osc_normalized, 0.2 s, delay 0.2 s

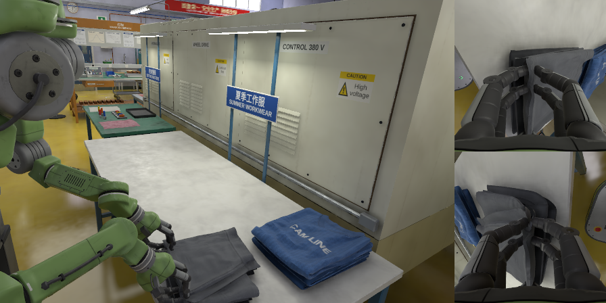R 338 -97 59, 57 1 -82, -82 -1 -57, 2, tips 18 -9 145, 18 9 143, -18 7 144, -18 -13 147. L 340 100 61, 57 0 -82, 82 1 57, 3, tips 19 11 145, 18 -8 145, -18 -9 145, -18 11 145. Base. Camera 189 -683 667, 38 86 -33, 92 -39 5

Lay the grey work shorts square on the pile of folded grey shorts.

[-0.002, 0.000, 0.001, 0.000, 0.000, 0.000, -0.37, 0.003, -0.029, -0.009, 0.000, 0.000, 0.000, 0.000, 0.009, -0.007, 0.000, -0.010, -0.006, -0.002, -0.001, 0.001, 0.000, 0.000, 0.000, -0.40, 0.002, 0.014, 0.000, 0.000, -0.007, 0.001, 0.000, -0.012, 0.000, 0.000, 0.014, 0.001, 0.000, 0.000, 0.000]
